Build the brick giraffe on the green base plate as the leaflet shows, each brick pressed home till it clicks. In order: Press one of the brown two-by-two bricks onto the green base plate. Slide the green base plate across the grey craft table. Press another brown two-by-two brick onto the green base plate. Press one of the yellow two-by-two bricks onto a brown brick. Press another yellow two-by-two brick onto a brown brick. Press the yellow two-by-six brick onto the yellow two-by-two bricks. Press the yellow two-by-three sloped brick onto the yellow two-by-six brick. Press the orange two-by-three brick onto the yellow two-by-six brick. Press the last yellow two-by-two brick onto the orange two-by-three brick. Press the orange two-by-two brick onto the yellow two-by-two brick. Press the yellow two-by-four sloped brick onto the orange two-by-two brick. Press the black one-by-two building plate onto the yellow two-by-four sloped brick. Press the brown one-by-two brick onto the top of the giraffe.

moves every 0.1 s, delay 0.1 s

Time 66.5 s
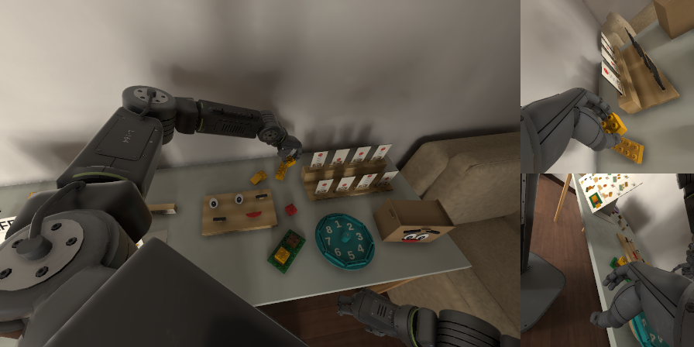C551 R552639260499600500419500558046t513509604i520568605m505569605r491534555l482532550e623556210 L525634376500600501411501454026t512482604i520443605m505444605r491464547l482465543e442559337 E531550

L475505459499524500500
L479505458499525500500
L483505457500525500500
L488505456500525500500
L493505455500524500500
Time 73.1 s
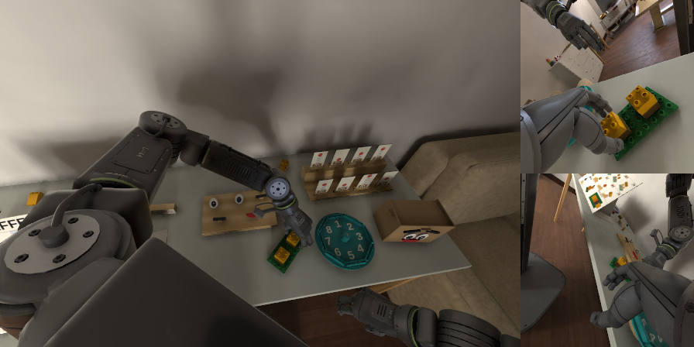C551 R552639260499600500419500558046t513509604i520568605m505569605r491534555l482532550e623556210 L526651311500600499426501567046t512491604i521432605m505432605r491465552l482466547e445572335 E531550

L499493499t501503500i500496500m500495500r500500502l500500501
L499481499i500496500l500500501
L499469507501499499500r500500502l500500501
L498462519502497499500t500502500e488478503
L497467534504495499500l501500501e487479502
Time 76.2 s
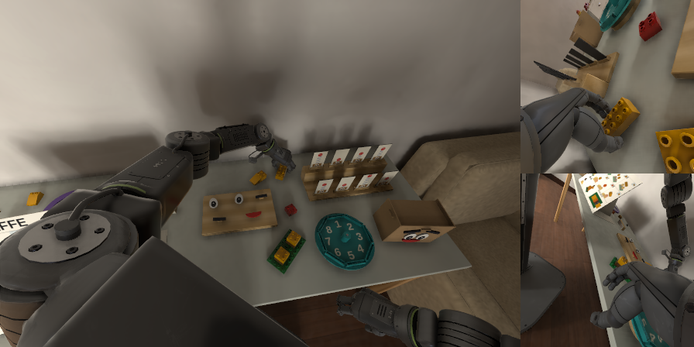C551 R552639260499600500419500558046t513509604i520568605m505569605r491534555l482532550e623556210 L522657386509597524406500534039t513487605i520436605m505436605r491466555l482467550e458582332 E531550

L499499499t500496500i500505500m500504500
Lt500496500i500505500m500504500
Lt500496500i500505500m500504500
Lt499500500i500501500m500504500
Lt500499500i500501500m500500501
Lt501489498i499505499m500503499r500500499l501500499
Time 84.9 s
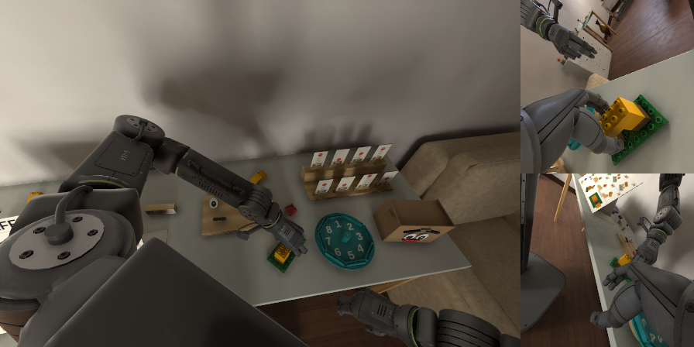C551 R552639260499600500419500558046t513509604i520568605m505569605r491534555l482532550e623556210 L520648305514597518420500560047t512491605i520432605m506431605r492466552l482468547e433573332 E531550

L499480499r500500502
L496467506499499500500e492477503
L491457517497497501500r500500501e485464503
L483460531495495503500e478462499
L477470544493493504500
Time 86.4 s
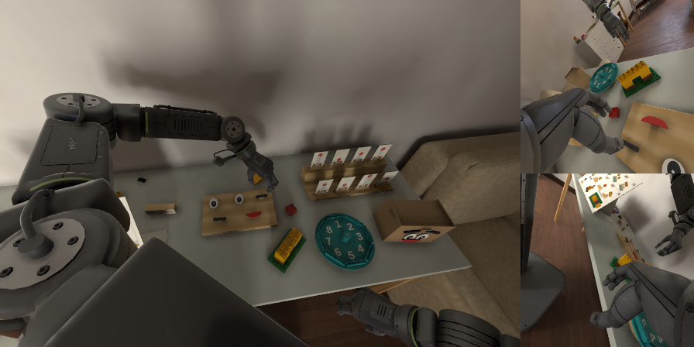C551 R553639260499600500419500558046t513509604i520568605m505569605r491534555l482532550e623556210 L500628345501600500409501542046t512490605i520432605m506432605r492466555l482467550e418558327 E531550

hold
hold
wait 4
B499502501
B496507503
B492513505
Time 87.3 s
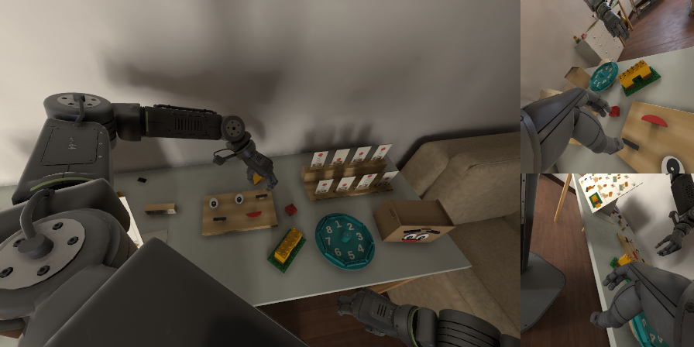C551 R552639260499600500419500558046t513509604i520568605m505569605r491534555l482532550e623556210 L499628346500600500409500542046t512490605i520432605m506432605r492466555l482467550e417558328 E531550

B488520508
B484528511
B481535514
B477540517
B474545519
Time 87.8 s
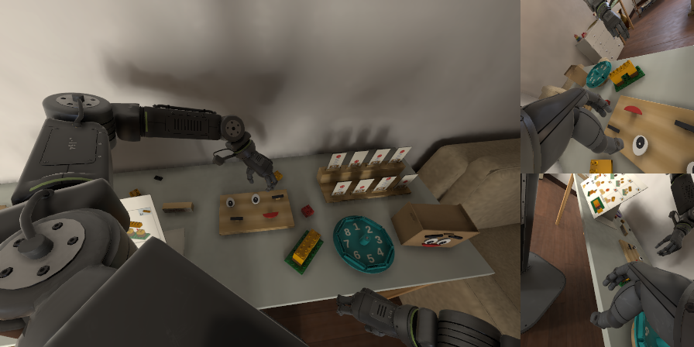C551 R552639260499600500419500558046t513509604i520568605m505569605r491534555l482532550e622556211 L499628346500600500409500542046t512490605i520432605m506432605r492466555l482467550e417557328 E531550

B470550521
B468554522
B466557524
L499500499 B465560525
B463562526
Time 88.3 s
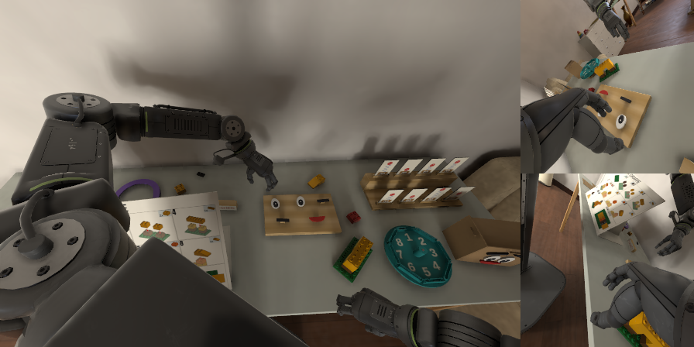C551 R552639260499600500419500558046t513509604i520568605m505569605r491534555l482532550e623556210 L499628345500600500409500542046t512490605i520432605m506432605r492466555l482467550e417557328 E531550

B463563526
B463563527
B463562526
L500499499 B464561525
B466559524
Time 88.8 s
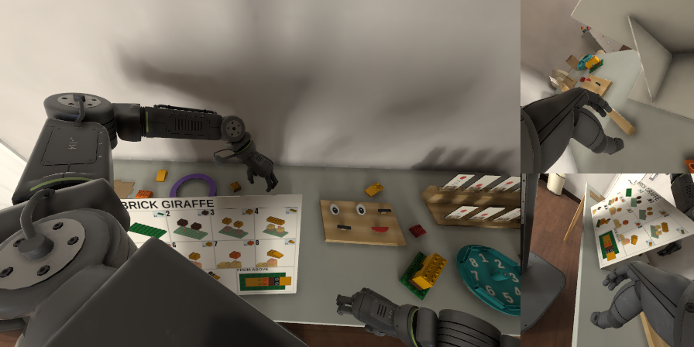C551 R553639260500600500419500558046t513509604i520568605m505569605r491534555l482532550e623556210 L500628345500600500409500542046t512490605i520432605m506432605r492466555l482467550e418558327 E531550

B467555523
B469551522
B472547520
B476542518
B480536515
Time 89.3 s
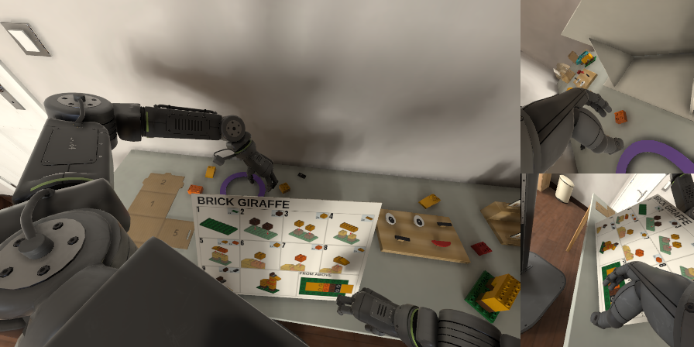C551 R553639260500600500419500558046t513509604i520568605m505569605r491534555l482532550e624556210 L500628346501600500409500542046t512490605i520432605m506432605r492466555l482467550e419558328 E531550

B483530512
B487523509
B491516507
B495509504
hold
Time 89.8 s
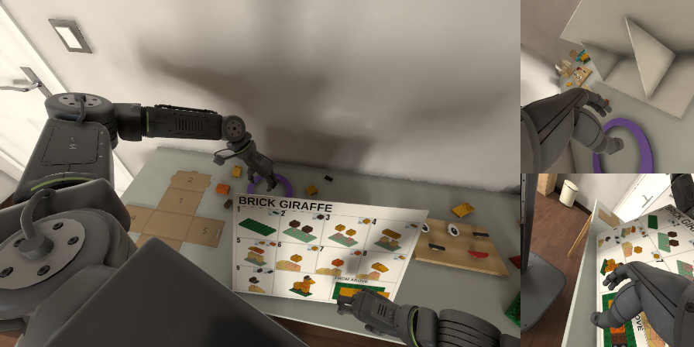C551 R553639260500600500419500558046t513509604i520568605m505569605r491534555l482532550e624556210 L500628346501600500409501542046t512490605i520432605m506432605r492466555l482467550e419558328 E531550

hold
hold
hold
hold
L493503508500499500500t500502500i500497500m500497501
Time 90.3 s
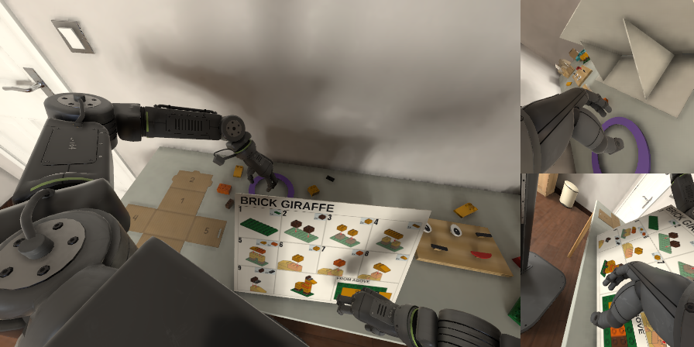C551 R552639260499600500419500558046t513509604i520568605m505569605r491534555l482532550e623556210 L499628346500600500409500542046t512490605i520432605m506432605r492466555l482467550e417558328 E531550

L489508518500497500500t500504500i500496500m500496501
L482514532500495500500i500496500m500496500
L477518540500493500500
L473521546501492500500
L471522547501492500500
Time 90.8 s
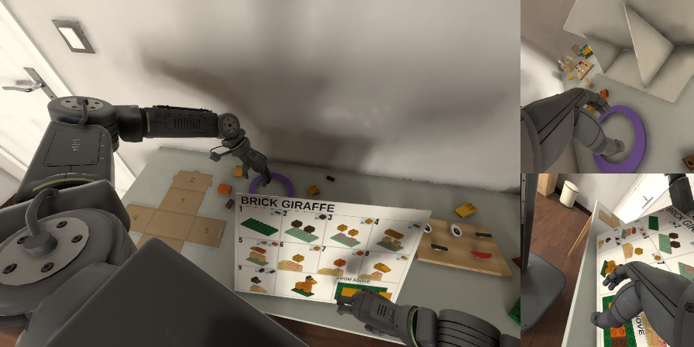C551 R553639260499600500419500558046t513509604i520568605m505569605r491534555l482532550e623556210 L495632355500600499408501538053t512494605i520428605m506428605r492466555l482467550e418560328 E531550

L471522548501492500500
L471522548501492500500e518512507
L472521548501492500500
L474521545501492501500
L481522533501494501500
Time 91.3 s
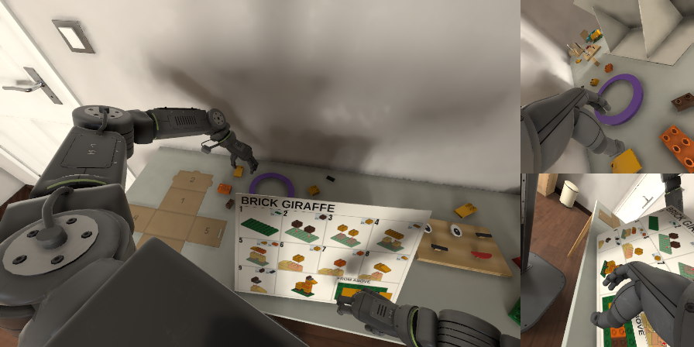C551 R553639260500600500419500558046t513509604i520568605m505569605r491534555l482532550e623556210 L483642375501600500404501527054t512494605i520428605m506427605r492466555l482467550e424565330 E531550

L488521519
L495515508
hold
L500502500
hold
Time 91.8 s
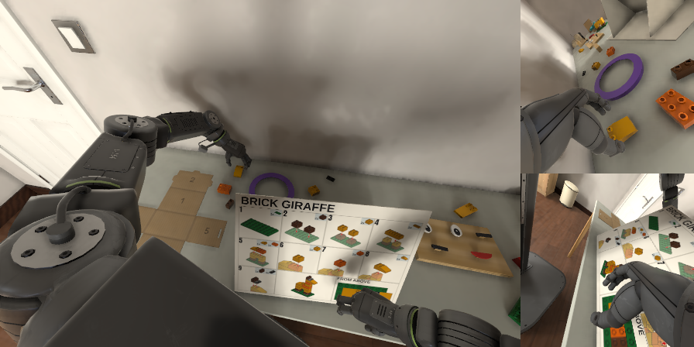C551 R553639260500600500419500558046t513509604i520568605m505569605r491534555l482532550e623556210 L477649384500600500402500522054t512494605i520428605m506427605r492466555l482467550e431572331 E531550

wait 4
L500498499
L501498499
hold
hold
hold
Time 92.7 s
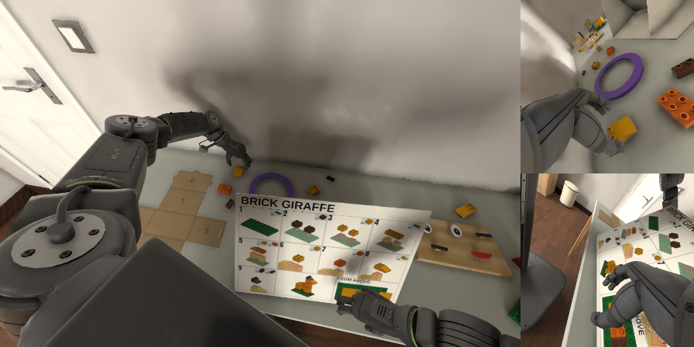C551 R553639260500600500419500558046t513509604i520568605m505569605r491534555l482532550e623556210 L478649384500600500402500522054t512494605i520428605m506427605r492466555l482467550e432572331 E531550

hold
L499507500500499500500t500495500i500505500m500505500
L498515501
L498521501i500505500m500505500
L499521500500499500500t500496500i500505500m500505500
L499515499t500496500i500505500m500505500
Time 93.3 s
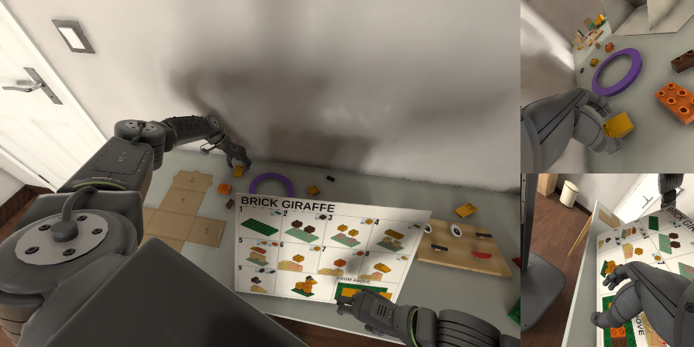C551 R553639260500600500419500558046t513509604i520568605m505569605r491534555l482532550e623556210 L477654385500600500402500521044t512489605i520433605m506432605r492466555l482467550e434575331 E531550

Lt500496500i500505500m500505500
Lt500496500i500505500m500505500
Lt500496500i500505500m500505500
Lt500495500i500505500m500505500
Lt500495500i500505500m500505500
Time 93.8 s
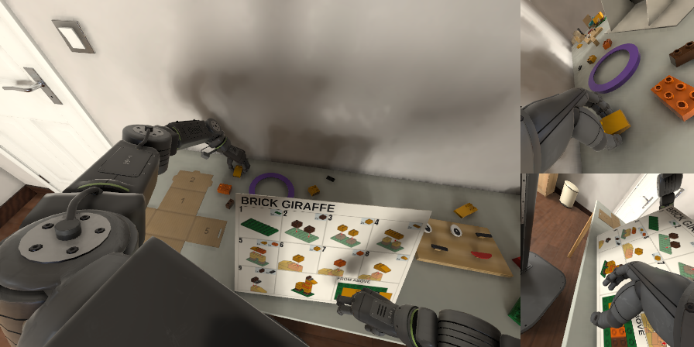C551 R553639260500600500419500558046t513509604i520568605m505569605r491534555l482532550e623556210 L477657385500600500402500520031t512484605i520440605m506440605r492466555l482467550e437577331 E531550

Lt500500499i500503500m500502500
Lt501491498i499504499m499504499
Lt502481495i499508498m499507497r500500498l501500498
Lt502474493i499511497m499510496
Lm500510496r500500498
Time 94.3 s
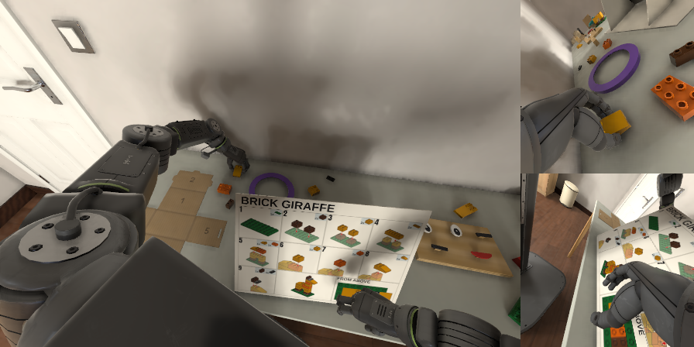C551 R553639260499600500419500558046t513509604i520568605m505569605r491534555l482532550e623556210 L477657385500600500402500520027t513482604i520442605m505442605r492466554l482467549e437577331 E531550

Li499513497m500511496r500500498l501500498
Li498513496r500500498
Lr500500498l500500498
hold
Lt503475492r500500498l500500498
L500492498
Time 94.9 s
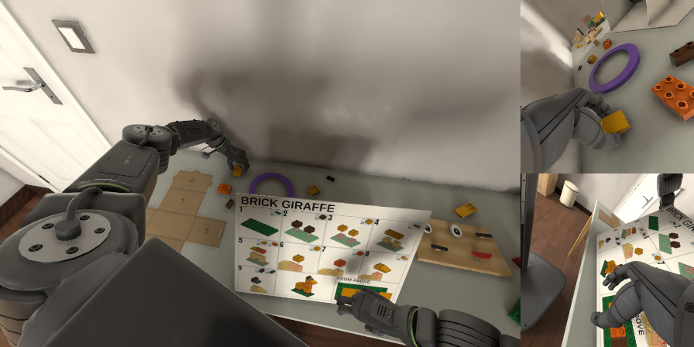C551 R553639260499600500419500558046t513509604i520568605m505569605r491534555l482532550e623556210 L477657385500600500402500520026t512482605i520443605m505442605r492466551l482467546e437577331 E531550

L501480498
L508469491500501500500r500499498l500499499
L518464478500503500500
L529463467500505499500
L537465461500506499500
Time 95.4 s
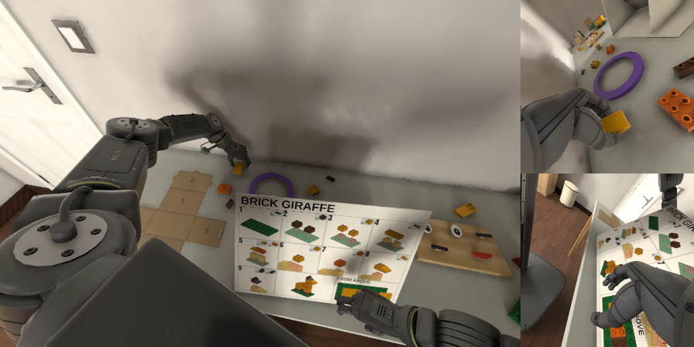C551 R553639260499600500419500558046t513509604i520568605m505569605r491534555l482532550e623556210 L479650383500600500402500521026t512481604i520443605m505442605r492465549l482466544e430572331 E531550

L542466461500506499500r499499499l500499499e491479501
L546467463499506500500e499481503
L548467466499506500500e507483506
L550467469499506500500e515486509
L552467474500506500500e521487510
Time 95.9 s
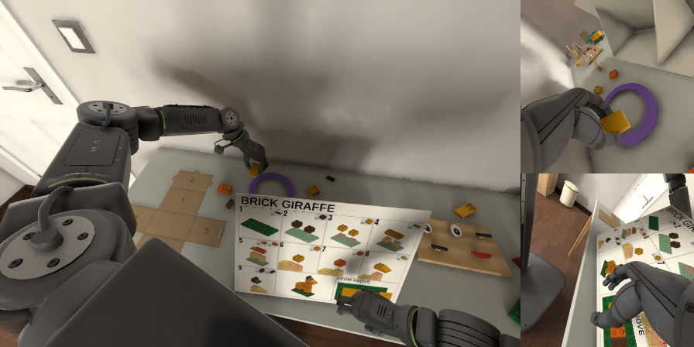C551 R553639260500600500419500558046t513509604i520568605m505569605r491534555l482532550e623556210 L497635368500600500405500530026t512481604i520443605m505442605r491465547l482465543e426562331 E531550

L553467478500506500500e530488513
L555467482500506499500e535489513
L555468487500506499500
L551472490500505500500
L541477494500504500500
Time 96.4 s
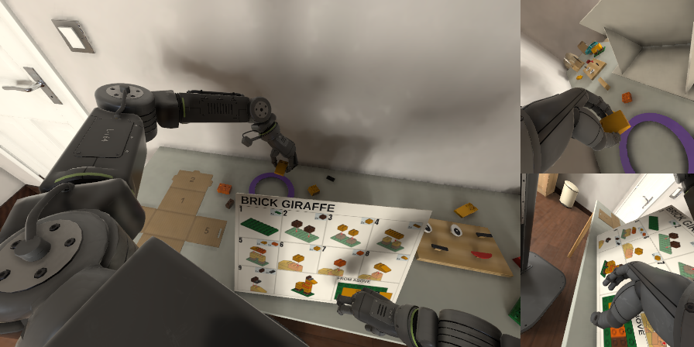C551 R552639260500600500419500558046t513509604i520568605m505569605r491534555l482532550e623556210 L520621359500600500408500538026t512481604i520443605m505442605r491465547l482465543e437557336 E531550

L528484496500503500500
L514491497
L505496498
L500498499500500499500
hold
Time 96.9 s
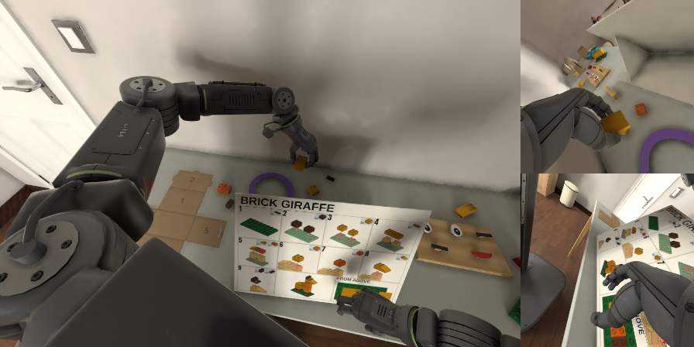C551 R552639260499600500419500558046t513509604i520568605m505569605r491534555l482532550e623556210 L531615357500600500409500542026t512481604i520443605m505442605r491465547l482465543e446555338 E531550

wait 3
L499500499
hold
hold
L499500500 B501497498
B503488491
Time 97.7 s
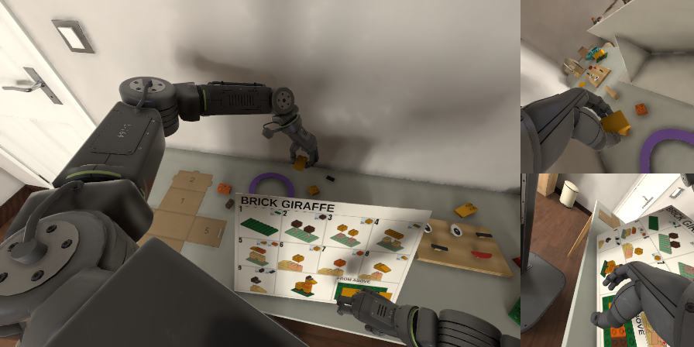C551 R552639260499600500419500558046t513509604i520568605m505569605r491534555l482532550e623556210 L531615357500600500409500542026t512481604i520443605m505442605r491465547l482465543e446555338 E531550

B505476481
B507463471
B509453463
B510445456
B511439452
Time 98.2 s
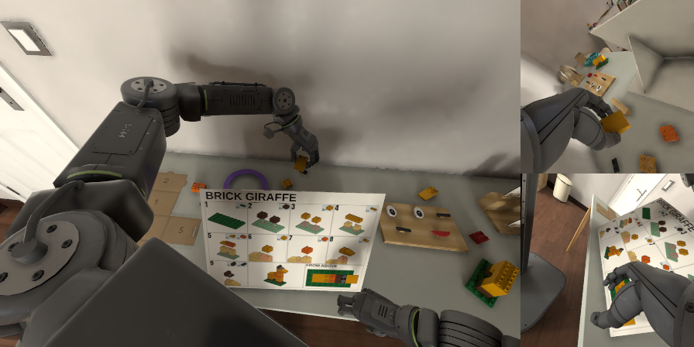C551 R553639260500600500419500558046t513509604i520568605m505569605r491534555l482532550e621556212 L532615357500600500409500542026t512481604i520443605m505442605r491465547l482465543e443556337 E531550

B511437450
B511437451
L499499498 B511441453
B510447458
B509456465
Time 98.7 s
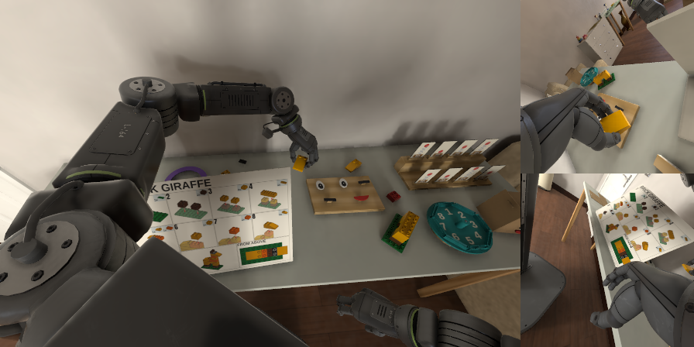C551 R552639260499600500419499558046t513509604i520568605m505569605r491534555l482532550e620556213 L531615357500600500409500542026t512481604i520443605m505442605r491465547l482465543e441556338 E531550

B507466473
B504478482
B502491492
hold
hold
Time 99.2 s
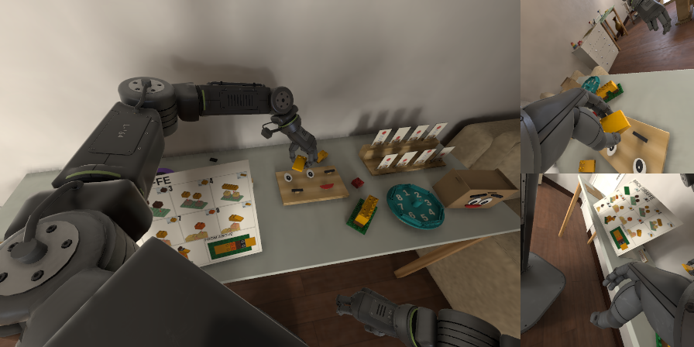C551 R551639260499600500419499558046t513509604i520568605m505569605r491534555l482532550e622557211 L530615358500600500409500542026t512481604i520443605m505442605r491465547l482465543e444556338 E531550

hold
hold
hold
hold
hold
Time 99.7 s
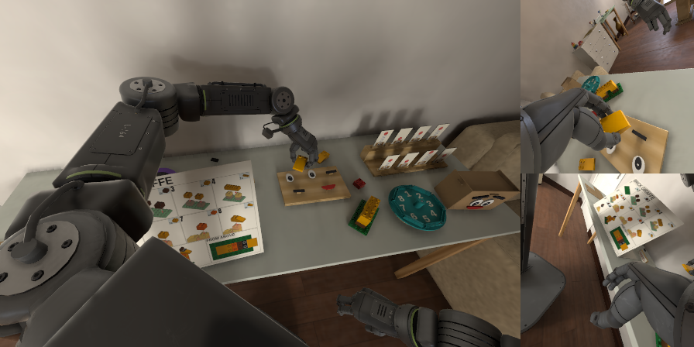C551 R552639260499600500419500558046t513509604i520568605m505569605r491534555l482532550e623556210 L531615357500600500409500542026t512481604i520443605m505442605r491465547l482465543e446556338 E531550

hold
L510503494500501500500
L524507487500503500500
L540511478500504499500
L550514473500505499500e546510501
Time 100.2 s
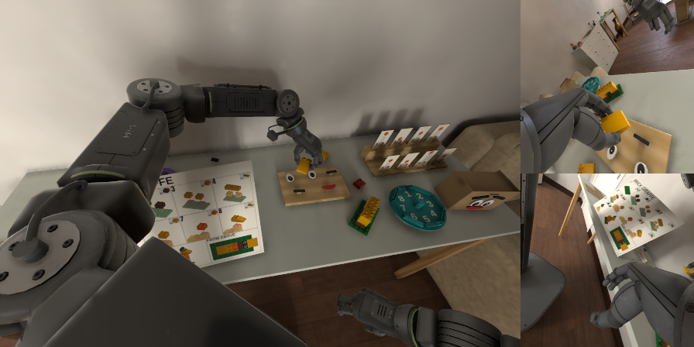C551 R553639260500600500419500558046t513509604i520568605m505569605r491534555l482532550e623556210 L536617355500600500410500544026t512481604i520443605m505442605r491465547l482465543e449556338 E531550

L555516470500506499500e552512498
L557517469500507499500e555512494
L557517469500507498500e556515490
L557517469500506498500e558515486
L558517469500506499500t502476493r500499499
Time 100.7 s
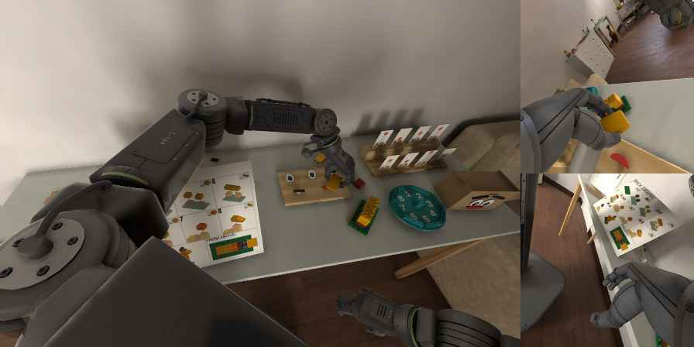C551 R552639260499600500419500558046t513509604i520568605m505569605r491534555l482532550e623556210 L559624343501600499414502552026t512481604i520443605m505442605r491465547l482465543e470561337 E531550

L558517470500506499500
L556518470500506499500
L551521473500506498500
L536524480
L520525488
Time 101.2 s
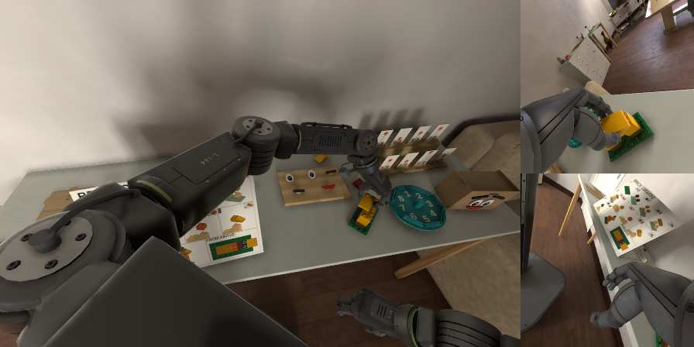C551 R552639260499600500419500558046t513509604i520568605m505569605r491534555l482532550e623556210 L583633331502600498419503559026t512481605i520443605m505442605r491464547l482465543e495569325 E531550

L506519495501501499500
L500510498
hold
hold
hold
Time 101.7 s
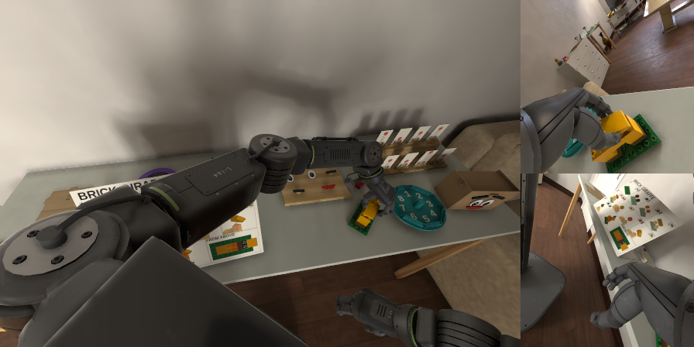C551 R552639260499600500419500558046t513509604i520568605m505569605r491534555l482532550e623556210 L586639329503600498420503560026t512481605i520443605m505442605r491464547l482465543e503574318 E531550

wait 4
L498498500
hold
hold
hold
L498502500
L498505500
L498505499
L498503499500500499500
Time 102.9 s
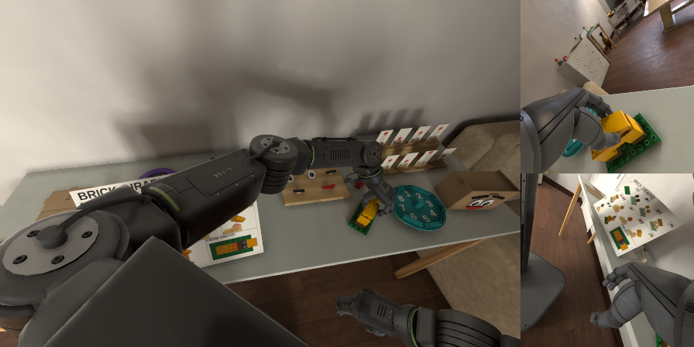C551 R552639260499600500419500558046t513509604i520568605m505569605r491534555l482532550e623556210 L586639330503600498420503560026t512481605i520443605m505442605r491464547l482465543e504574317 E531550

L498501499
L498501499
L498502499
hold
L498502499
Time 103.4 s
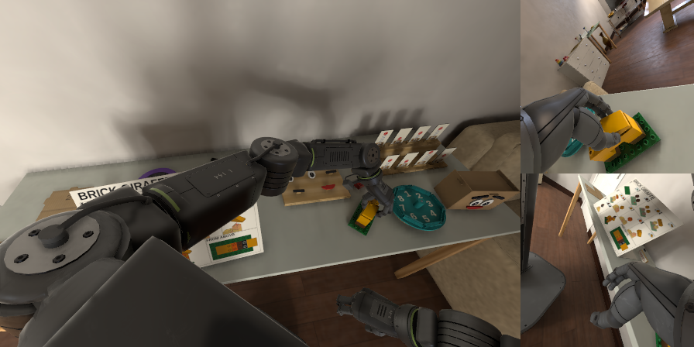C551 R552639260499600500419500558046t513509604i520568605m505569605r491534555l482532550e623556210 L586641329504600498420504560026t512481604i520443605m505442605r491464547l482465543e504575317 E531550

hold
L498502500
hold
hold
hold
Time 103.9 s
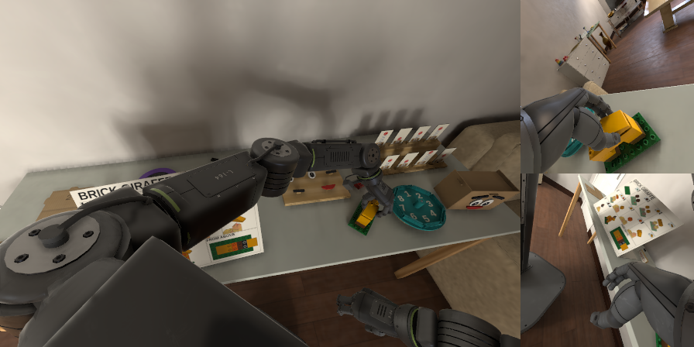C551 R552639260499600500419500558046t513509604i520568605m505569605r491534555l482532550e623556211 L587641330504600498420504560026t512481604i520443605m505442605r491464547l482465543e504575317 E531550

Lt503476493l501502502
hold
Lm499512496
Ll501501502
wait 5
L498500500
L498498500
L498497500
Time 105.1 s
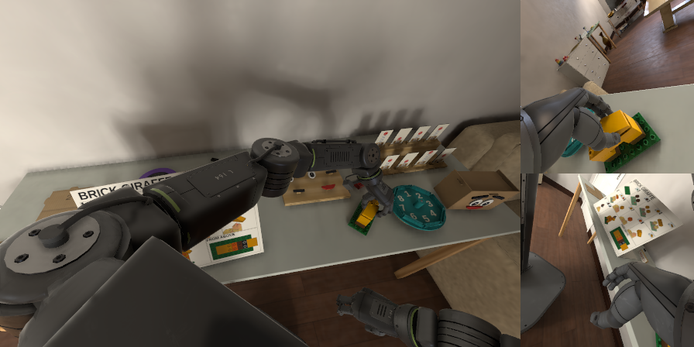C551 R552639260499600500419500558046t513509604i520568605m505569605r491534555l482532550e623556211 L587641330504600498420504560026t512481604i520443605m505442605r491464547l483468546e504575317 E531550

L498496499
L498496499
hold
hold
hold
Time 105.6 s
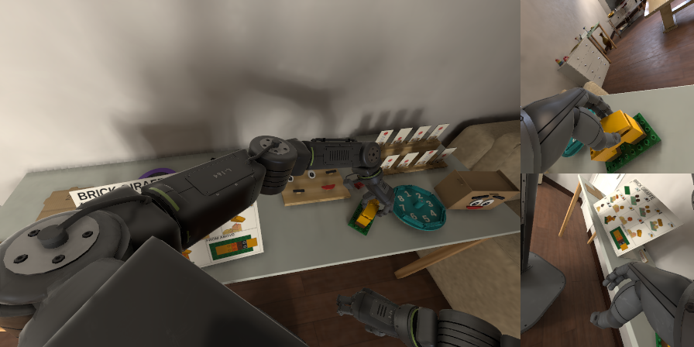C551 R552639260499600500419500558046t513509604i520568605m505569605r491534555l482532550e623556210 L586640329504600498420504560026t512481605i520443605m505443605r491464547l483468546e503575318 E531550

L498500499
L498501499
hold
L498500499
L498501499
hold
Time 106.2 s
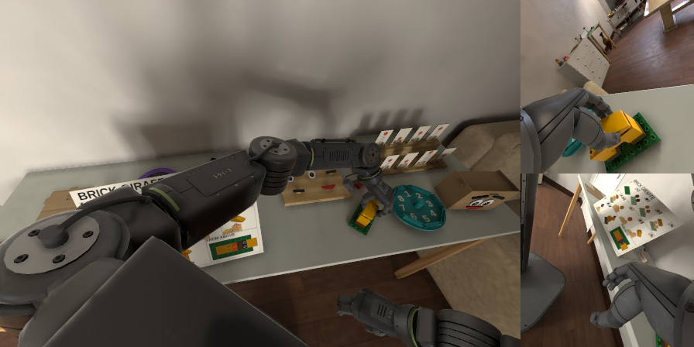C551 R552639260499600500419500558046t513509604i520568605m505569605r491534555l482532550e623556210 L586640329504600498420504560026t512481605i520443605m505443605r491464547l483468546e503575317 E531550

L498502499
L498502499
hold
hold
hold
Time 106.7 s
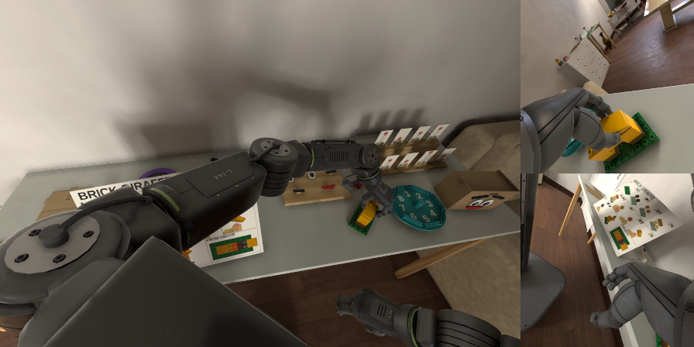C551 R552639260499600500419500558046t513509604i520568605m505569605r491534555l482532550e623556211 L586641330504600498420504560026t512481605i520443605m505443605r491464547l483468546e504576317 E531550

L498499499
L498497499
L498497499501500499500
L499497499
hold
hold
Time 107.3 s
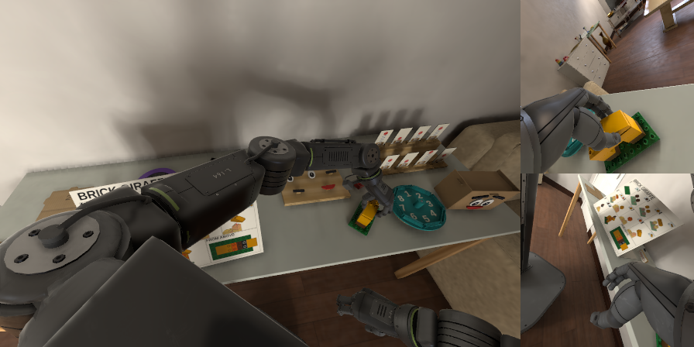C551 R552639260499600500419500558046t513509604i520568605m505569605r491534555l482532550e623556210 L586640329504600499420504560026t512481605i520443605m505443605r491464547l483468546e503575318 E531550

L498500499
L498501499
L498502499
L498502499
hold
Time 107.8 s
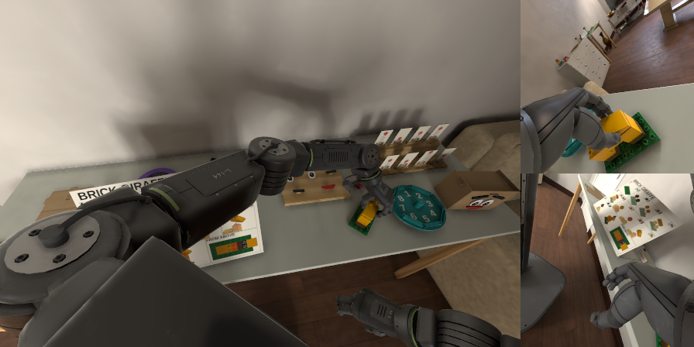C551 R552639260499600500419500558046t513509604i520568605m505569605r491534555l482532550e623556210 L586641329504600499420504560026t512481605i520443605m505443605r491464547l483468546e503576318 E531550

hold
hold
L498499499
L498497499501500500500e500495503
hold
L498497499501501499500
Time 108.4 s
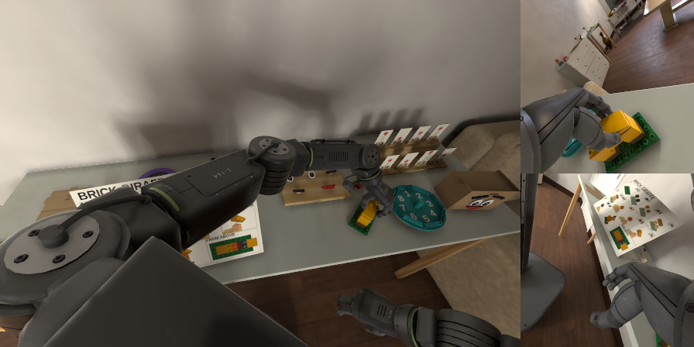C551 R552639260499600500419500558046t513509604i520568605m505569605r491534555l482532550e623556210 L586640329504600500420503560026t512481605i520443605m505443605r491464547l483468546e503575318 E531550

hold
L498498499501500499500
L499500499
L499501499
L499502499
